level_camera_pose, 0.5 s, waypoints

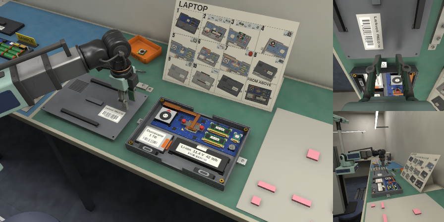R -171 757 739, 1 100 0, 48 0 88, 34. Base. Camera 820, -4 74 67, 100 6 0
R457689435501600500548500588034 B500500500

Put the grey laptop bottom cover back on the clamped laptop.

R423691447500600500548500588034
